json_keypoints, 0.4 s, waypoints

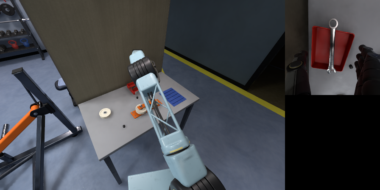R 949 88 76, 0 0 -100, -85 -53 0, 152, tips 0 -92 176, 30 90 178, 0 90 178, -30 90 178. Camera 22 191 789, 72 -11 -69, -15 -99 0
{"arm": {"points": [948.9, 88.4, 195.5, 1021.8, 133.8, 75.3, 875.4, 42.8, 75.8], "thumb": [0.0, -91.8, 176.0], "index": [30.3, 90.4, 178.2], "middle": [0.0, 89.6, 178.2], "ring": [-30.3, 90.2, 178.2]}}

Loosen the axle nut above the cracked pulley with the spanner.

{"arm": {"points": [972.8, 53.5, 209.0, 1035.9, 93.8, 88.7, 908.9, 12.5, 89.3], "thumb": [0.0, -76.7, 176.4], "index": [30.3, 74.7, 178.5], "middle": [0.0, 74.6, 178.6], "ring": [-30.3, 74.9, 178.4]}}
